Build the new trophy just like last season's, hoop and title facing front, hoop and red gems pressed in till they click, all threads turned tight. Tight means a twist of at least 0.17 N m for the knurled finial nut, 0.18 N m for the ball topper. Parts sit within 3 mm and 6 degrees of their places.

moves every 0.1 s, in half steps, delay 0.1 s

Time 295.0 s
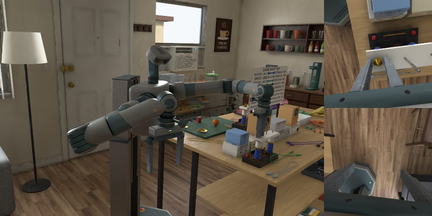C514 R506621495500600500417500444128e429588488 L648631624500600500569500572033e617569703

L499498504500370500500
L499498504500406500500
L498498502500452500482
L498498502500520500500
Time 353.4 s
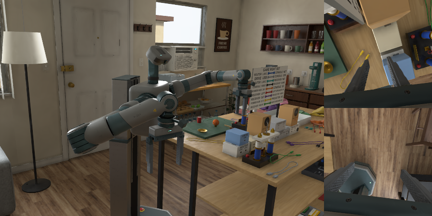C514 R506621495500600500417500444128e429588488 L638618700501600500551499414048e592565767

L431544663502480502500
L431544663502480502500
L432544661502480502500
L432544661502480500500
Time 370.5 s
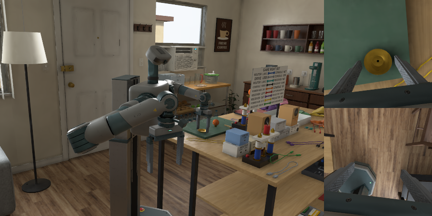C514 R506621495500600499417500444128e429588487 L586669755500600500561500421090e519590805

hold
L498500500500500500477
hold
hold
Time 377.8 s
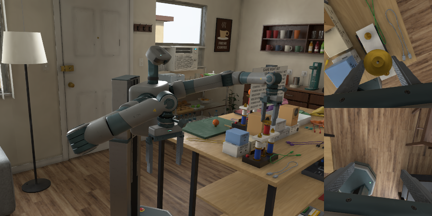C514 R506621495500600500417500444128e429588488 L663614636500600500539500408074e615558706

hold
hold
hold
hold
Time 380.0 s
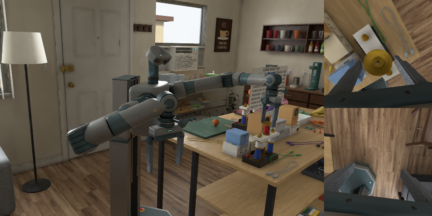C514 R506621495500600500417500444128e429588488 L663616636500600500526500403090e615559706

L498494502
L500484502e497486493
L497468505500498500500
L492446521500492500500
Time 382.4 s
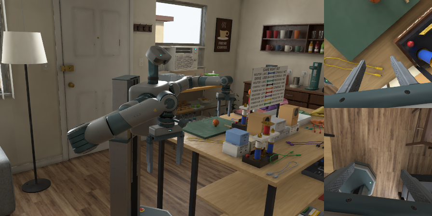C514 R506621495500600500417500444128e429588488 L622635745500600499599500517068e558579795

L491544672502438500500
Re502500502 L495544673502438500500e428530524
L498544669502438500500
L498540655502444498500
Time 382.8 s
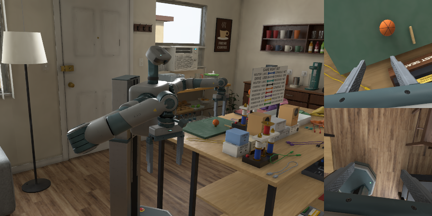C514 R506621496500600500417500444128e429588487 L620642772499600499587501550068e543584801

L497540632502452498500
L497538591502468498500
L498536551
L500526520
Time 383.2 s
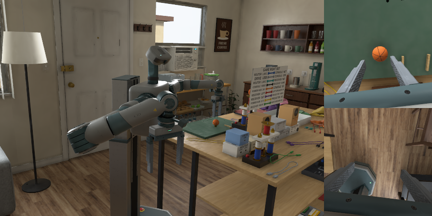C514 R506620496500600499417500444128e429588487 L620649792500600499572501570068e537587803

hold
hold
hold
hold
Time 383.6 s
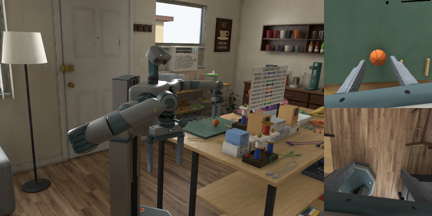C514 R506620496500600499417500444128e429588487 L620651793500600500571500571068e536587803

L498508498
L498520498
L498542498
L498560500
L498570500
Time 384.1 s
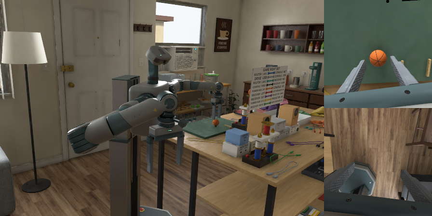C514 R506620496500600499417500444128e429588487 L620653793500600500571500571068e536587803

L498566500
L498548500
L498530500
L498516500
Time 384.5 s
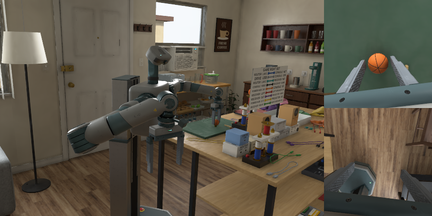C514 R506620496500600499417500444128e429588487 L620665793500600500571500571068e537587803

hold
hold
L500498500500500500481
hold
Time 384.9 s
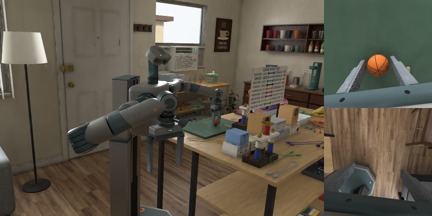C514 R506620496500600499417500444128e429588487 L620667793500600500571500571068e537587803

hold
hold
L498498500500500500497
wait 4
L496496499
hold
hold
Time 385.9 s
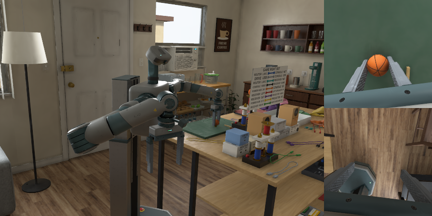C514 R506620496500600499417500444128e429588487 L620667793500600500571500571052e537587802

hold
L498484500
L497472493500498500500e494508499
L489458463500486500500
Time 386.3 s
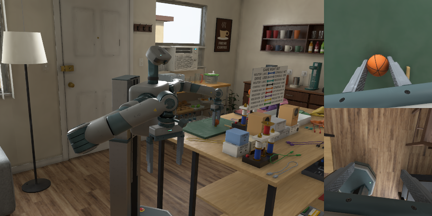C514 R506620496500600499417500444128e429588487 L620666793500600500571500571052e537587803

L479452426500472500500
L468446387500458500500
L462442359500450500500
L459438344500444500500
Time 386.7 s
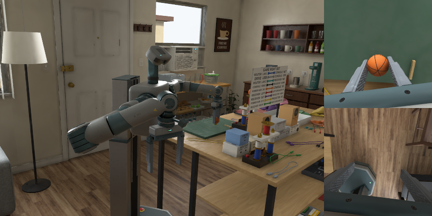C514 R506620496500600499417500444128e429588487 L617659781500600500559500581052e536588803

L456438338500442500500
L460436337498442500500
L467436334498440502500
L475436333498440502500
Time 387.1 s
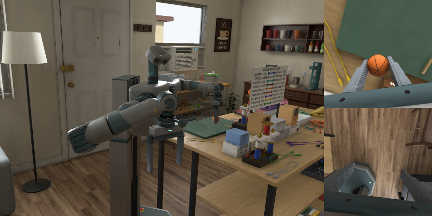C514 R506621495500600499417500444128e429588487 L612650758501600501535499594052e539586802

L488436332498438502500
L500434333498438502500e627446441
L515432331498436502500e638432427
L528432334498436502500
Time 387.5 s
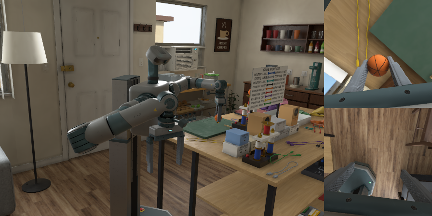C514 R506621495500600499417500444128e429588487 L610640732501600500501500600052e555580796

L542432339500438502500
L555434342500438502500
L565434346498440500500
L572436350498440500500e613430368
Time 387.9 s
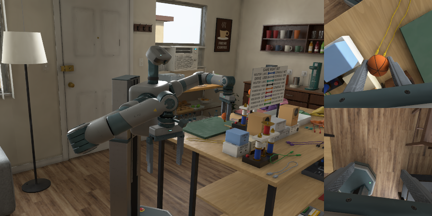C514 R506621495500600499417500444128e429588488 L618628703500600501463499593052e578568781

L578436351498440500500e599432365
L582436354498442500500e591434356
L583436354498442498500
L583436354498442498500
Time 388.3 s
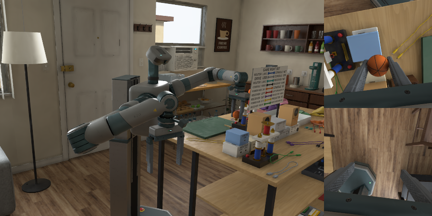C514 R506621495500600499417500444128e429588488 L631618679499600500435499576052e595557760

L582436354498442498500
L583436354500440498500
L581438355500442498500
L577444367500446498500
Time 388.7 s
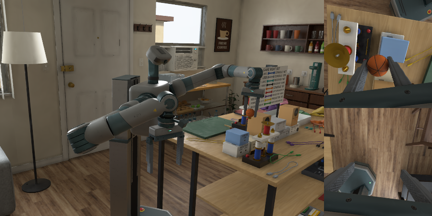C514 R506621495500600499417500444128e429588488 L643609658499600500416499554052e606549735

L567456385498452498500
L547480420498466498500
L530502455498478498500
L514512480
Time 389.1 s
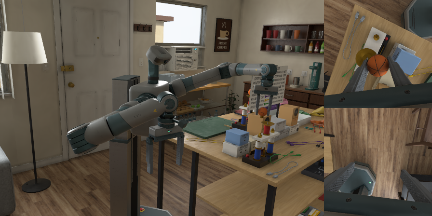C514 R506621495500600500417500444128e429588488 L654602637499600500404499528052e610545711

hold
hold
hold
hold
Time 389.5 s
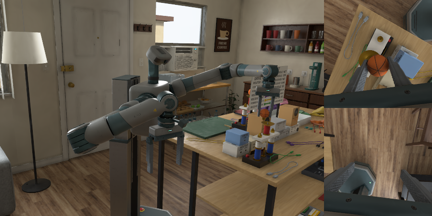C514 R506621495500600499417500444128e429588488 L656604636499600500403499525052e611545708

L499498504
hold
hold
L499498506
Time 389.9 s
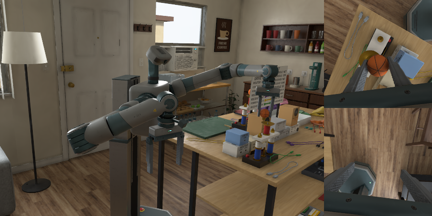C514 R506621495500600500417500444128e429588488 L656604636500600500403500525052e611545708

L499498506
L499498506
L499498506
hold
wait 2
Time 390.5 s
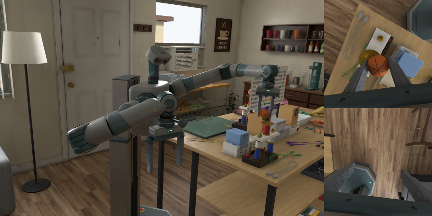C514 R506621495500600500417500444128e429588488 L656604636500600500403500525052e611545708

L512502502
L526508503
L536514503
L536518503
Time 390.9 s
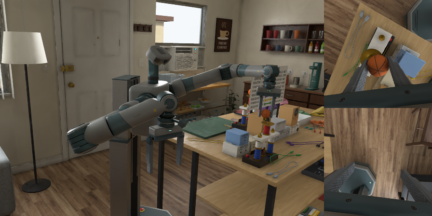C514 R506621495500600500417500444128e429588488 L658605636500600500403500525052e611546707

L526522503
L514524503
L505520503
L500516502500500498500
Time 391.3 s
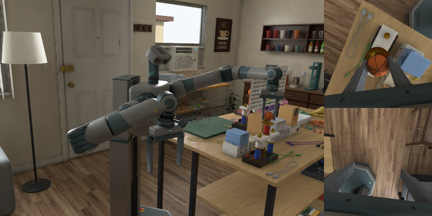C514 R506621495500600500417500444128e429588488 L663608636499600500403499525052e612549705

L500512502
L499508504
L499504504
hold
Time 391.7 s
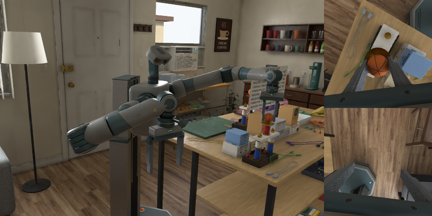C514 R506621495500600500417500444128e429588488 L663610636500600500403500525052e613550705

L499500504
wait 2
L499500504500546500500
L499500504500590500500
L499500504500626500500e502512498
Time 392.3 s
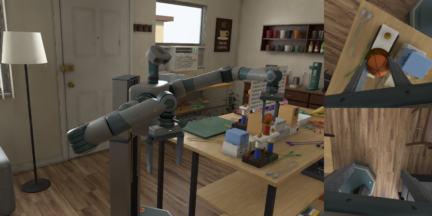C514 R506621495500600500417500444128e429588488 L663610636500600500405500530052e613550705

L499500504500640500500
L499500504500646500500
L499500504500648500500
L499500504500648500500
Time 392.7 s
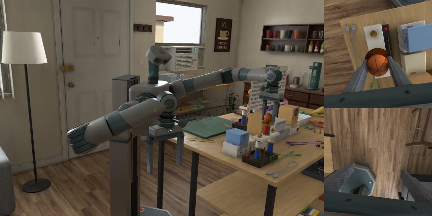C514 R506621495500600500417500444128e429588488 L663611636500600500448500585052e614552705

L499500504500648500500
L499500504500648500500
L499500504500648500500
L499500504500646500500
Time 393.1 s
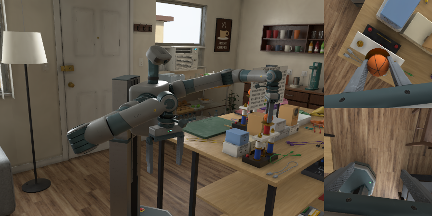C514 R506621495500600500417500444128e429588488 L663611636500600500527500596052e614555706

L499500504500646500500
L499500504500646500500
L499500504500648500500e504508493
L499500504500648500500
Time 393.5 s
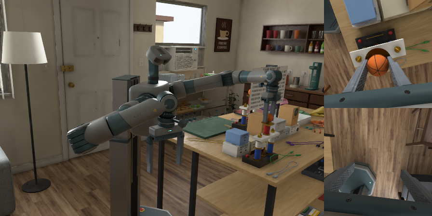C514 R506621495500600500417500444128e429588488 L663611636500600500588500547052e615557706

L499500504500648500500
L499500504500646500500
L499498504500646500500
L499498504500648500500
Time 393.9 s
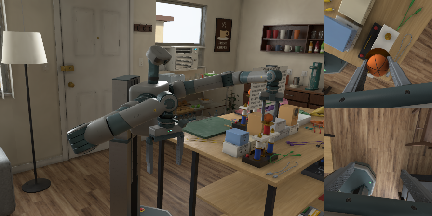C514 R506621495500600500417500444128e429588488 L663611636500600500595500468052e615558706

L499498504500648500500
L497498504500648500500
L497498504500646500500
L497498504500646500500
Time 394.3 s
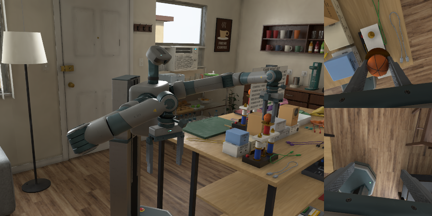C514 R506621495500600500417500444128e429588488 L663611636500600500550500414052e616560706

L497498504500648500500
L499498504500648500500
L499498504500640500500e499502496
L499498504500602500500
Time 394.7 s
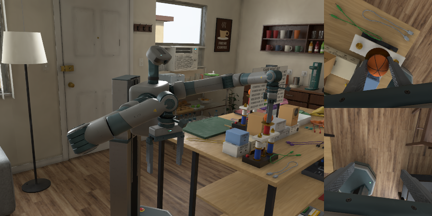C514 R506621495500600500417500444128e429588488 L663611636500600500462500407052e616562705

L499498504500558500500
hold
hold
hold
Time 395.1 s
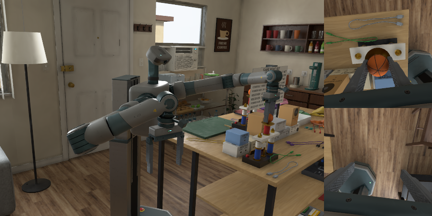C514 R506621495500600500417500444128e429588488 L663611636500600500426500433052e616562705

hold
L499498504500454500511
L499498504500408500500
L497498504500372500500
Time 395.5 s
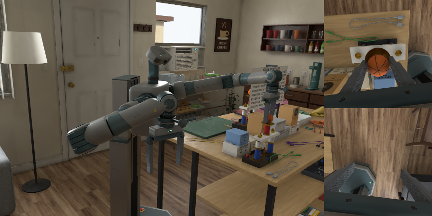C514 R506621495500600500417500444128e429588488 L663611636500600500433500426063e616562705

L498498502500358500500
L498498502500354500500
L498498502500352500500
L498498502500352500500
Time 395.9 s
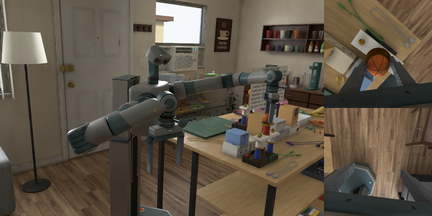C514 R506621495500600500417500444128e429588488 L663611636500600500504500400063e616561705

L497498504500352500500
L499500504500352500500e499490496
L499500504500350500500
L499498504500350500500
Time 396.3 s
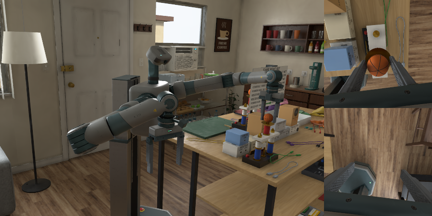C514 R506621495500600500417500444128e429588488 L663611636500600500576500435063e616560705

L498498502498352500500
L498498502500352498500
L498498502500352498500
L497498504500352500500e496486497
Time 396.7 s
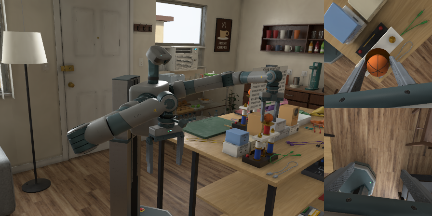C514 R506621495500600500417500444128e429588488 L663611636500600500599500511063e615558706

L497498504500352500500
L499498504498350500500
L500498502500350500500
L500498502500350500500
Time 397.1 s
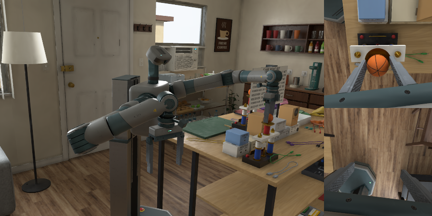C514 R506621495500600500417500444128e429588488 L663611636500600500559500581063e615556706

L498498502500352500500
L497498504500352500500
L497498504500352500500
L497498504500352500500e495482495
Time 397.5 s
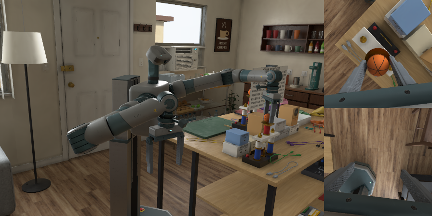C514 R506621495500600500417500444128e429588488 L663611636500600500481500598063e614554705

L499498504500352500500
L500498502500352500500
L498498502500352500500
L498498502500350500500
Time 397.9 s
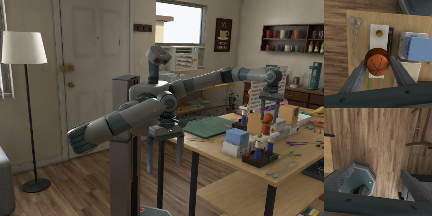C514 R506621495500600500417500444128e429588488 L663611636500600500415500553063e613551706

L497498504500358500500
L497498504500396500500
L499498504500448500486
L497498504500522500500
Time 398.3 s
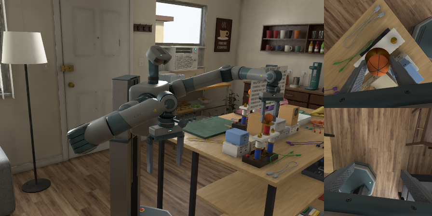C514 R506621495500600500417500444128e429588488 L663611636500600500401500486063e612549705

L499498504500582500500
L499498504500622500500
L499498504500640500500
L497498504500646500500
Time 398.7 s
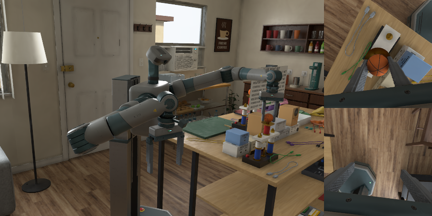C514 R506621495500600500417500444128e429588488 L663611636500600500404500527052e613550705

L497498504500650500500e505514497
L497498504500650500500
L497498504500650500500
L497498504500650500500
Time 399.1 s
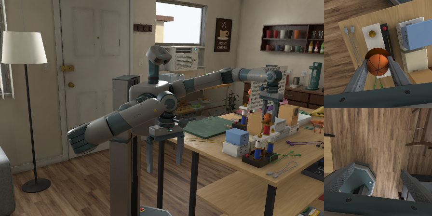C514 R506621495500600500417500444128e429588488 L663611636500600500454500589052e614552706

L497498504500650500500
L497498504500650500500
L497498504500650500500
L497498504500650500500
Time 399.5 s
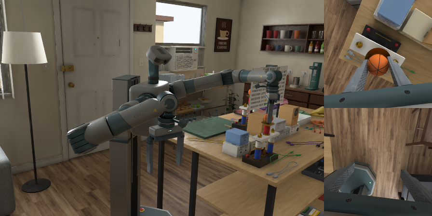C514 R506621495500600500417500444128e429588488 L663611636500600500534500594052e614555706

L497498505500648500500
L497498505500648500500
L497498505500648500500
L497498505500650500500e501504494
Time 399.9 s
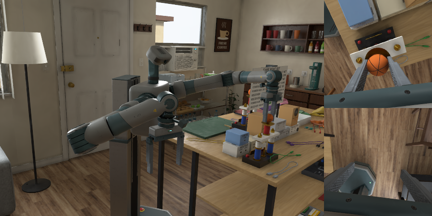C514 R506621495500600500417500444128e429588488 L663611636500600500592500539052e615557706

L499498506500650500500
L499498506502650500500
L499498506502650500500
L499498506500650500500
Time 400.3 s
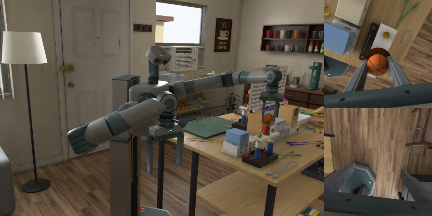C514 R506621495500600500417500444128e429588488 L663611636500600500591500458052e615558706

L499498506500650500500
L499498506500648500500
L499498506500648500500
L499498504500650500500
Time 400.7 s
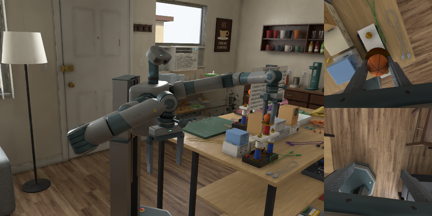C514 R506621495500600500417500444128e429588488 L663611636500600500531500405052e616560706

L501498504500650500500
L501496504500650500500
L499496504500642500500
L499496504500604500500
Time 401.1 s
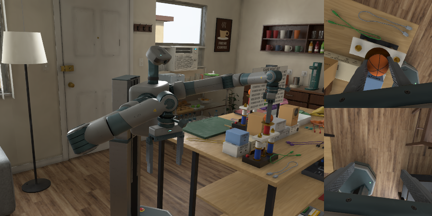C514 R506621495500600500417500444128e429588488 L663611636500600500451500413052e616562705

hold
hold
hold
hold
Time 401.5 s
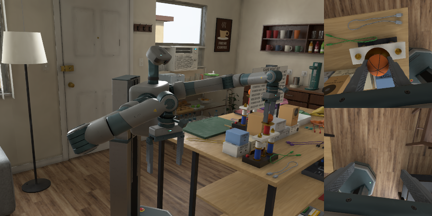C514 R506621495500600500417500444128e429588488 L663611636500600500424500435052e616563705

hold
L499496504498454498511
L499496504498410498500e500492498
L499498504500374500500
L498500502500360500500
